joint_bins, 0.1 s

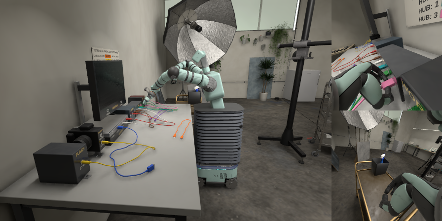R joints 142 83 -126 118 -143 147 -37, 438 -409 143, 29 -41 -86, -82 -57 0, 0, tips 14 32 91, 16 47 91, 5 37 62. L joints 122 48 -120 89 -140 97 -40, 664 252 44, 51 5 -86, 0 -100 -6, 6, tips 11 -27 90, 15 -51 92, 6 -38 52. Torso joints 134. Base. Camera 315 1719 423, 10 -96 -27, -100 -9 -2

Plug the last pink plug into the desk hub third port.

129 129 128 129 128 128 128 0 128 128 128 128 128 128 128 128 128 129 129 128 131 127 129 129 0 126 138 133 126 119 134 128 128 128 128 128 128 128
